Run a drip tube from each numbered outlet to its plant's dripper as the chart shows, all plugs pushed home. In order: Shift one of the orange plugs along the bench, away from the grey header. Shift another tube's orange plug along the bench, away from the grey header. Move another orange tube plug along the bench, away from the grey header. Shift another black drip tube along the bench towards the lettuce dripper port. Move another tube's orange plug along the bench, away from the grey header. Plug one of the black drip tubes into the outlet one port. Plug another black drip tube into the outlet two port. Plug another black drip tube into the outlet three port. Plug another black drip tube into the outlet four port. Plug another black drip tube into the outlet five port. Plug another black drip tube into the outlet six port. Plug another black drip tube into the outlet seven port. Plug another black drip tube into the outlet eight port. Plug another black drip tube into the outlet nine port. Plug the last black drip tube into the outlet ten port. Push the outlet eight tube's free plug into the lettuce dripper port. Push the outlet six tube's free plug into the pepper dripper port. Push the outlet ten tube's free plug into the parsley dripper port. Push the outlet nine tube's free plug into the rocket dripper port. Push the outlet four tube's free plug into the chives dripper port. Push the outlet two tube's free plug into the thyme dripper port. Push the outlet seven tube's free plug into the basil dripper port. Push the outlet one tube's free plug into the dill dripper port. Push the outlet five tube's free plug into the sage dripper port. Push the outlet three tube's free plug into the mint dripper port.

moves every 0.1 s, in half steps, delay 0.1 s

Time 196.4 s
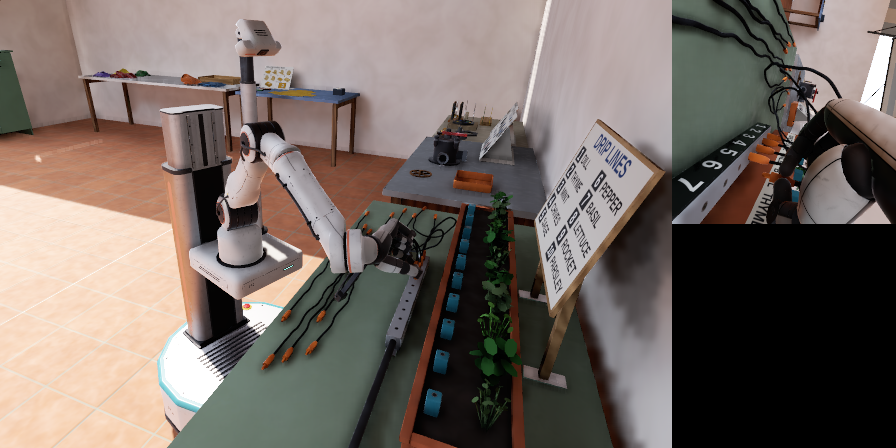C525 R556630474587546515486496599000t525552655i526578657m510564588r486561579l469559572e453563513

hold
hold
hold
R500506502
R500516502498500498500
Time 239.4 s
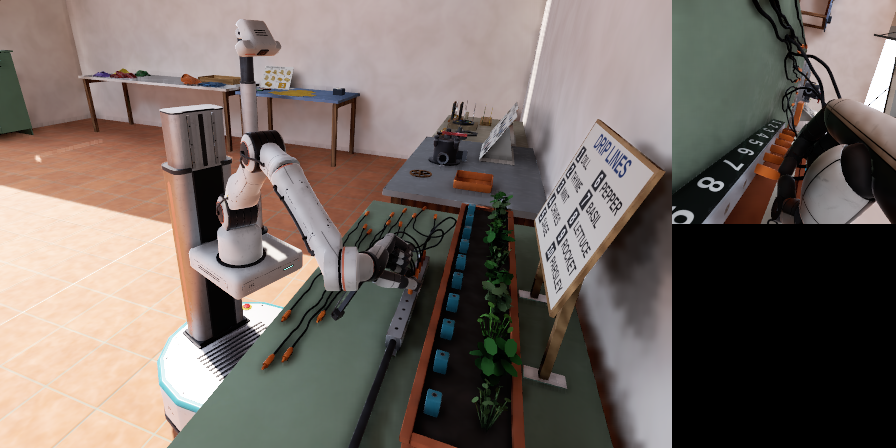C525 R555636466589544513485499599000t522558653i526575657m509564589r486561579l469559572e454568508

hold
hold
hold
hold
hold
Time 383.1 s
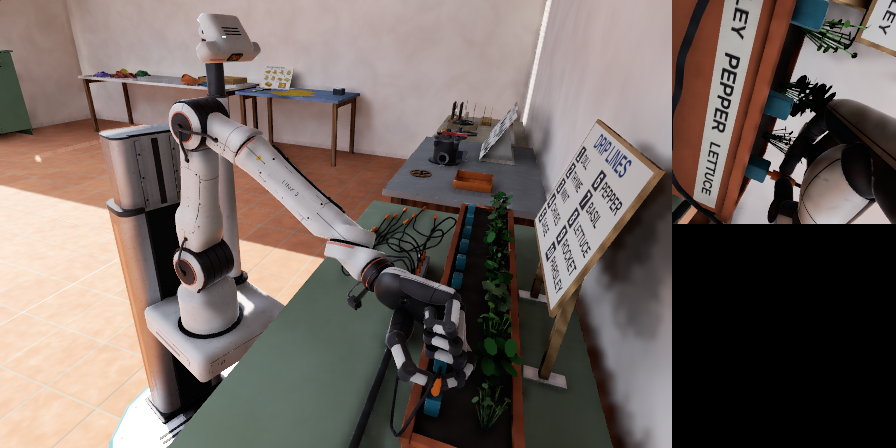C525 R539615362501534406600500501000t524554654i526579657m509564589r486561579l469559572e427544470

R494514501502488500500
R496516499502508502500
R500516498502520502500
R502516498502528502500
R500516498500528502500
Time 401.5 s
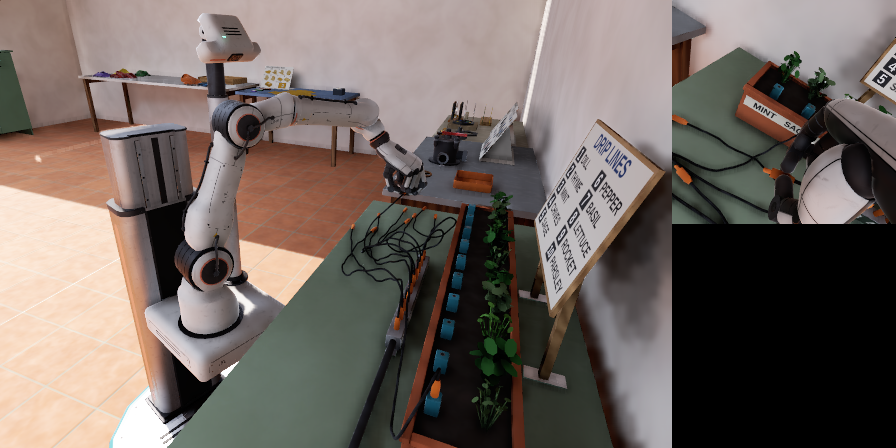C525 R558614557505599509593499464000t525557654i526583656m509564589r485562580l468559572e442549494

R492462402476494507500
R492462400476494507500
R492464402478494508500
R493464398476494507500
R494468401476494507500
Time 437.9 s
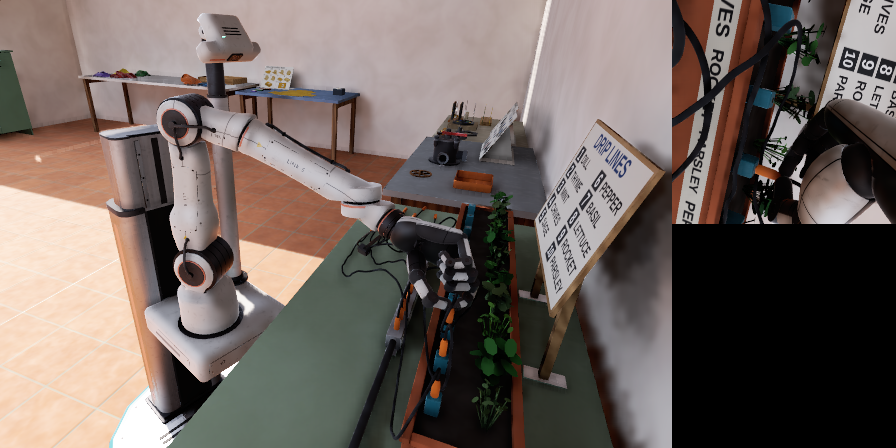C525 R556611404515545412599500517000t524555655i526577657m509561601r486557590l470556581e420543475

Rr500501496
Rt501507497i502493496m500500496r500501496l501501497
R498500500500504500500t501507496i502492496m500501496l500501497
R500504500500512500500t501508496r499501497
R500508500500506500500i501491495m500501497r499502498l500501498
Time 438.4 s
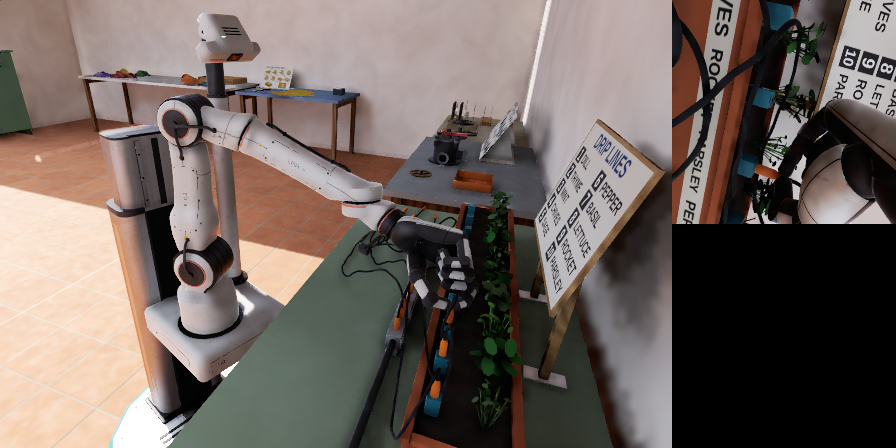C525 R556611404513545412599500515000t524556655i527577657m509562594r486558584l470558576e420543475

R498510500500486500500t501509496
R496512499500474500500t502510495i502490494r500502499
R494510499502476500500
R496508499502492500500t502511494i502489494m500500501
R500502500500514500500
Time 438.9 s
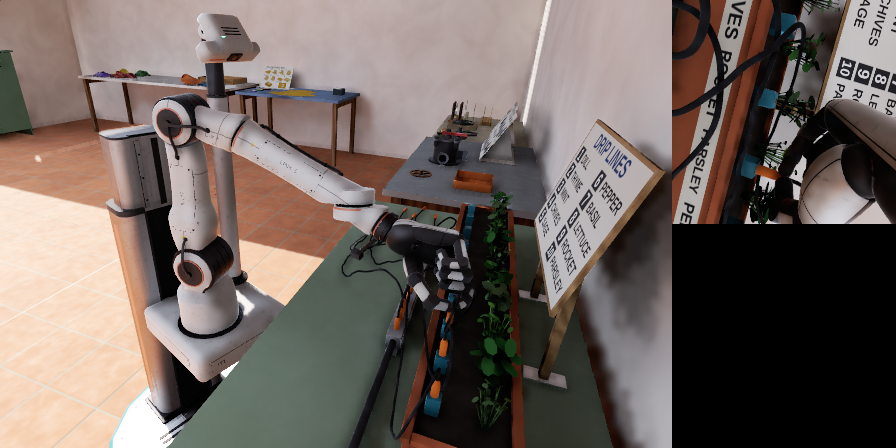C525 R557612404524545414596500527000t524556655i527577657m509563591r486560582l469558574e418543475

R500502502500520502500t502512494i502488493
hold
hold
Rt502513493i502486493m500501499r500500499
hold
Rt502512493i502488493
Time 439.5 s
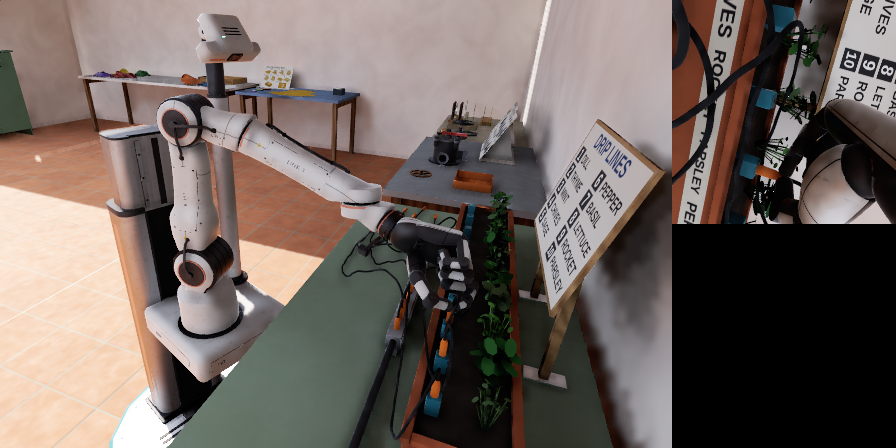C525 R557612404515545412598500517000t523556655i526576657m509564591r486560581l469558574e420543475

Rt502504496i501497496m500500503r500498503l501498503
Rt501495499i499506499m499498510r500498509l501498505
Rt501492501i499509500m499498512r500498507l501498509
Rt501491501i499509501l500499507
Rt500495501i499505501m500499504r500500503l500499505
Ri500501500m500500503r500500503l500500502
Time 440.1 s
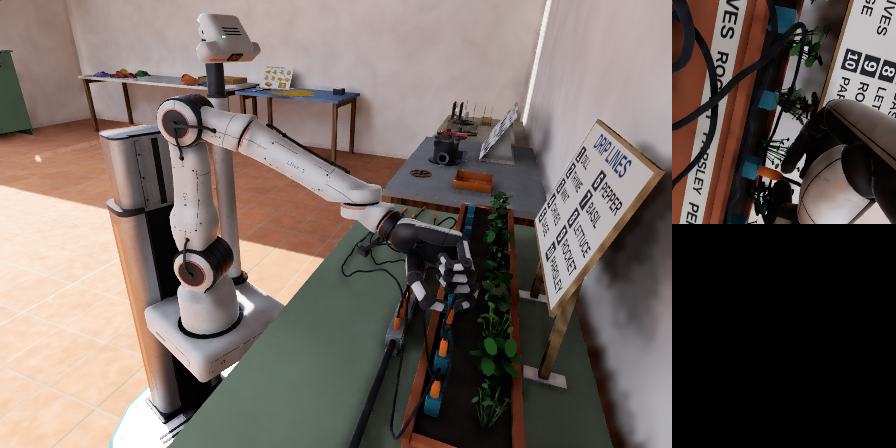C525 R556612404515545412598501517003t524549655i525585657m509562603r486558589l470556582e420543475

Rr500500503
R496494509r500500503
R494488527
R492476539
R492460539
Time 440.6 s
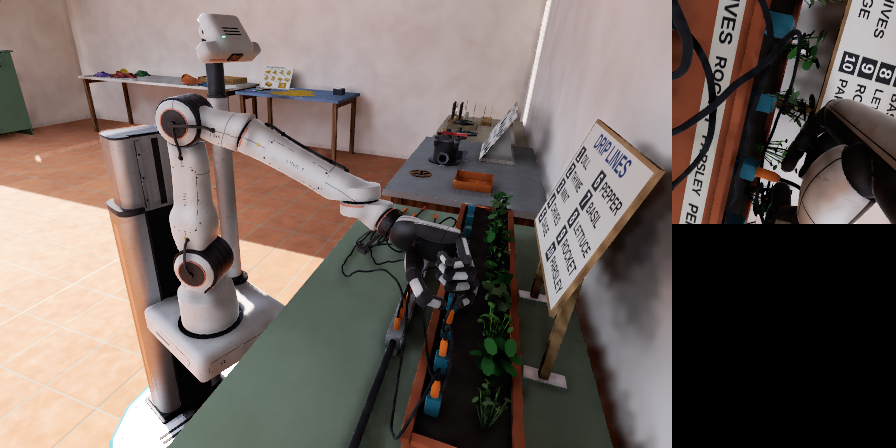C525 R556611407515545412598500517005t524547655i525586657m509561605r486557594l469556584e419543475

R493440535502502500500
R492424537506504501500
R491432553514508501500
R488460577524512503500
R487488593530516504500
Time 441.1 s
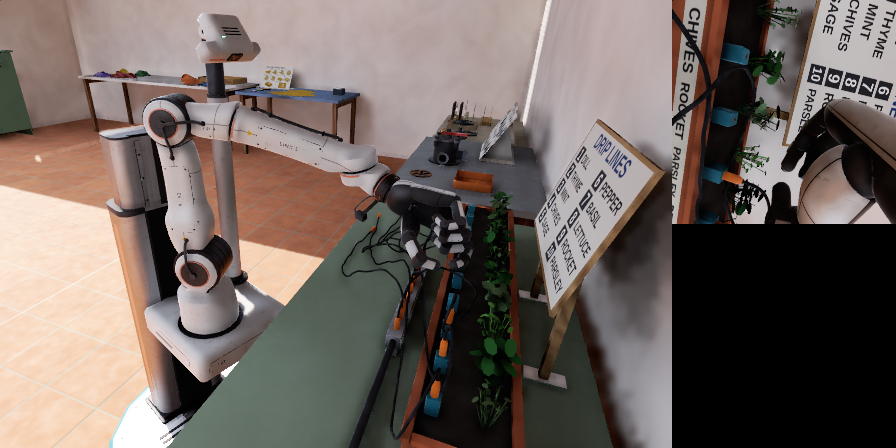C525 R554596419513549414599500515005t524547655i525586657m509561605r486557594l469556585e412544476

R488502598532516503500
R486508597534516503500
R486510599534518503500
R486510599535518501500
R486512595535518499500
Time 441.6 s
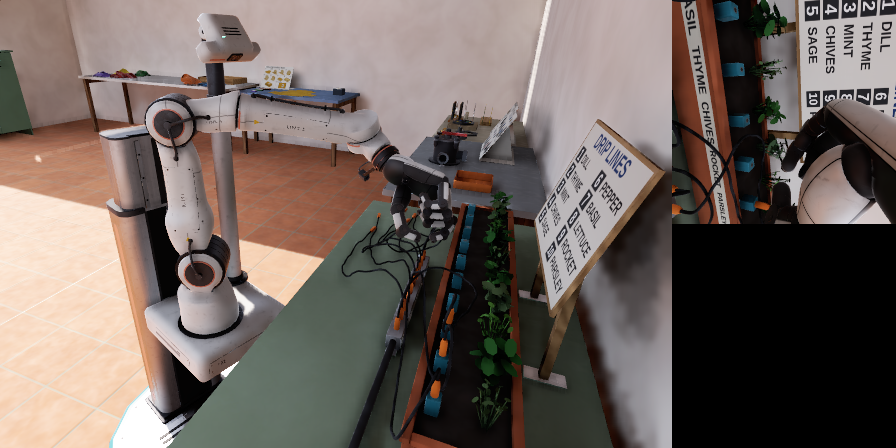C525 R549597446501572431600500501005t524547655i525586657m509561606r486557594l469556585e413543474

R484514595535516499500
R484516595535516499500
R484518597533518497500
R484522595534518495500
R485526593534516495500
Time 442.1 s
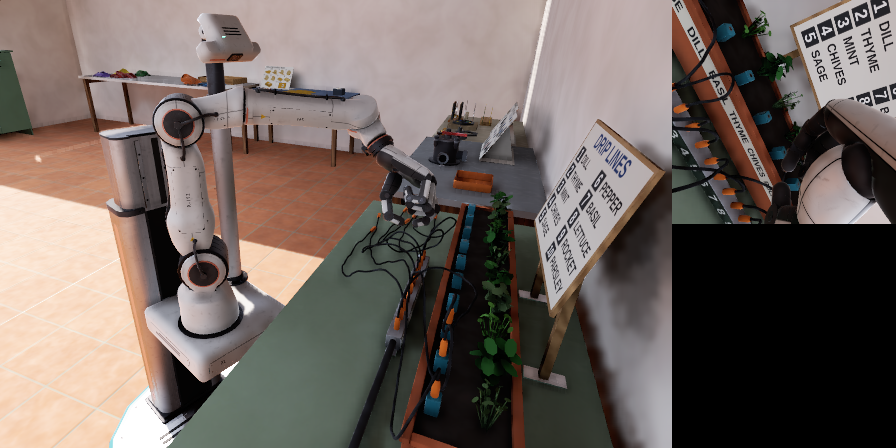C525 R545602474494590456599500486005t524547655i525586657m509561606r486557594l469556585e416543474

R485528591532516494500
R485530591532516492500
R485534593532514492500
R483538590532514492500
R484540589531514490500
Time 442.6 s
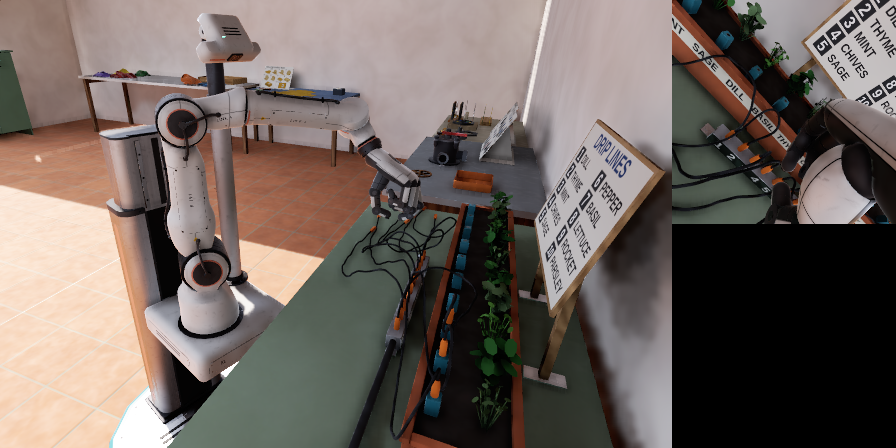C525 R541611501496599484596500471005t524547655i525586657m509561606r486557594l470556585e416543474

R484542587529514490500
R484544585529514490500
R484548587531514488500
R484548587529514488500
R484548587528514485500
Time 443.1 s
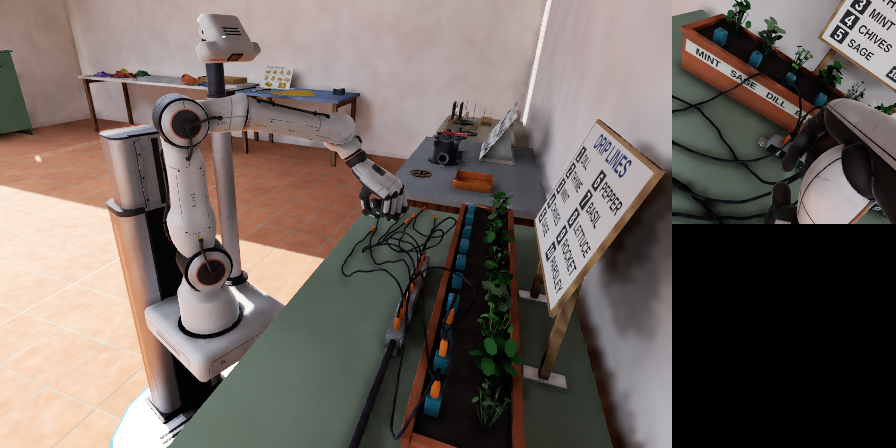C525 R537623527505599511591500459005t524547655i525586657m509561606r486557594l470556584e416543473

R486548587528514485500
R484548587528514485500
R484550587528514485500
R485552583526512485500
R488552575523512486500
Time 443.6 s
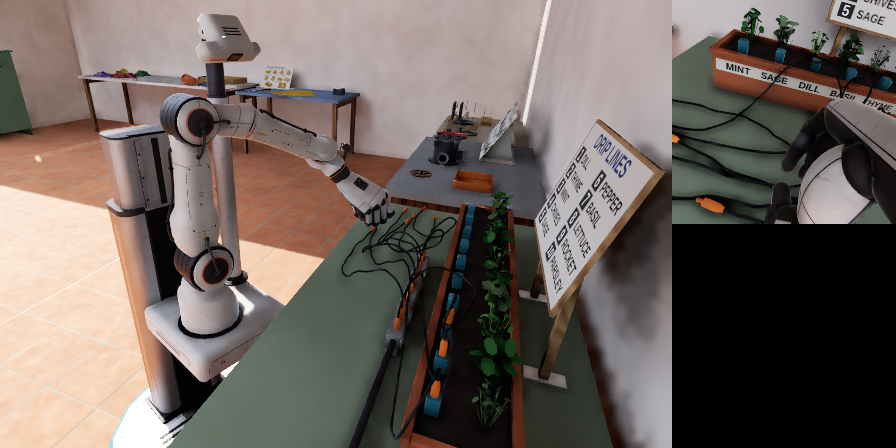C525 R534636552521592532584500446005t524547655i525586657m509561606r486557594l470556584e421543477

R492550558519508490500
R498546530
R502532511
R502516500
hold
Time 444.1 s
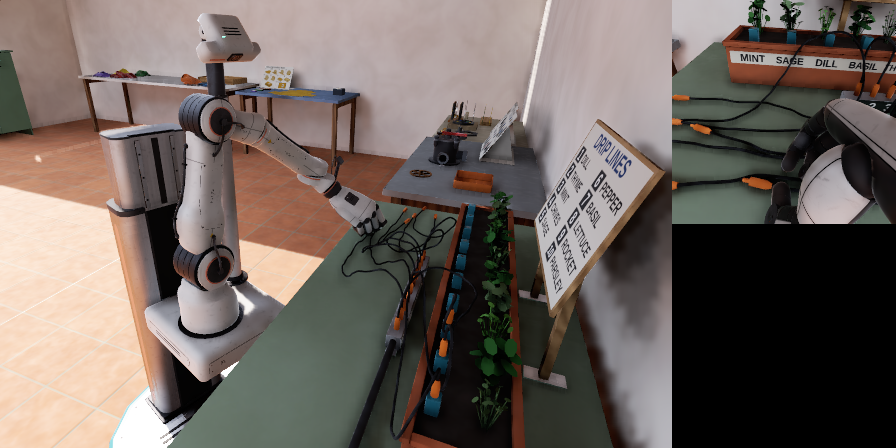C525 R533648566530586542581500441005t524547655i525586657m509561606r486557594l470556584e428544486

hold
hold
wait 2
R502498498
hold
hold
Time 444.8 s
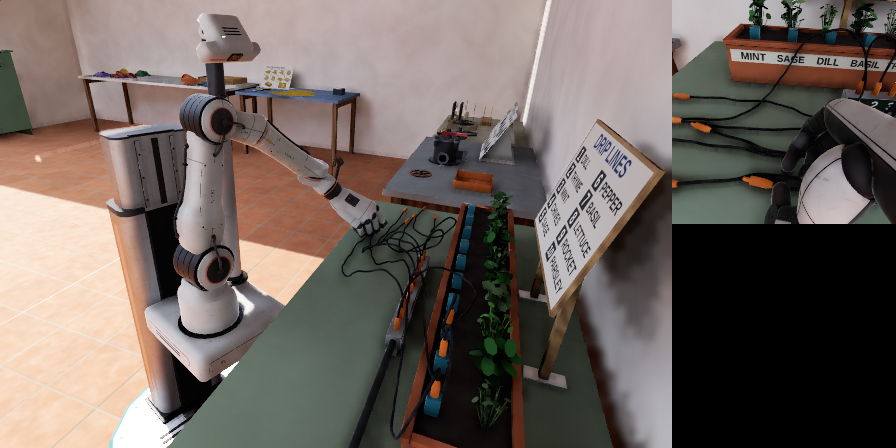C525 R534649566529586542581501442005t524547655i525586657m509561606r486557594l470556584e428544486

hold
R504498509500496498500
R512498521500490498500
R515500526500488500500
R514502523500490500500
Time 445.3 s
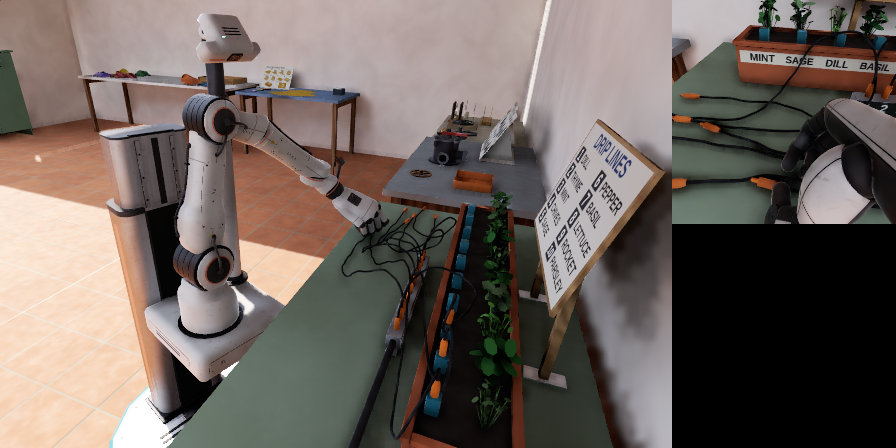C525 R535649569528586543584500446005t524547655i525586657m509561606r486557594l470556584e429545487

R509506514500492498500
R505510505
R500510500
R498512500502500500500
R491508502
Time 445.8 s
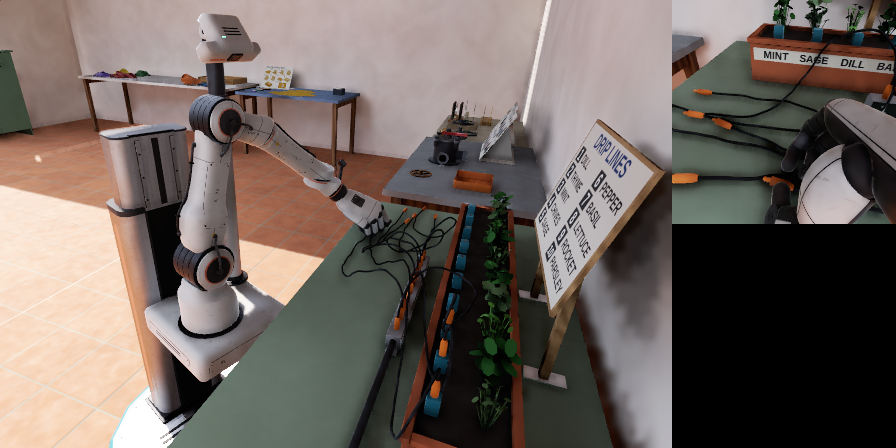C525 R537651572526586544586500449005t524547655i525586657m509561606r486557594l470556584e432545489

R487504505
R484500509
R486502507
R491504502
R496508499
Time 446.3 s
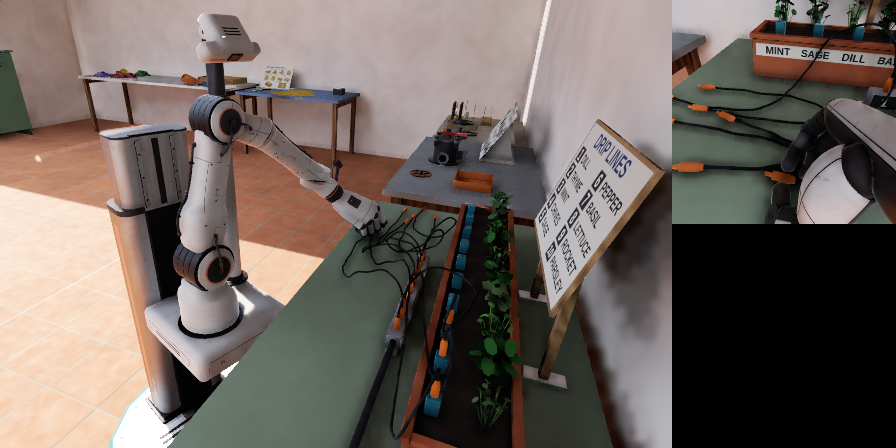C525 R534653574526586545586500449005t524547655i525586657m509561606r486557594l470556584e431545490

R500510498
R503510496
R503506496
hold
Rt500501500
